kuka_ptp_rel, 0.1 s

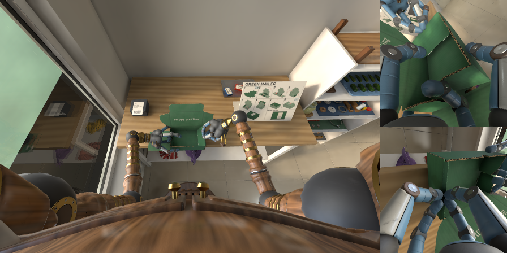R joints -74 -15 64 105 45 -88 -34, 511 -110 935, 5 55 -83, 66 61 44, 8, tips 0 -15 173, 14 2 176, 2 12 176, -13 -2 170. L joints 2 -3 13 78 68 -95 -17, 493 86 896, 6 -94 -35, -100 -7 0, 149, tips 0 70 180, 59 0 179, 1 -98 177, 26 0 113. Torso joints 610. Base. Head -1 62. Camera 97 -1 1836, 47 -1 -88, -2 -100 0

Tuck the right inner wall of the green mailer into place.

R: GRIP(0.5)
R: SET_thumb({thumb_x 0.0, thumb_y 1.2, thumb_z -1.1})
R: SET_index({index_x -0.1, index_y 0.1, index_z -1.0})
R: SET_middle({middle_x 0.0, middle_y -1.0, middle_z -1.0})
R: SET_ring({ring_x 1.1, ring_y 0.0, ring_z -1.0})
L: GRIP(134.2)
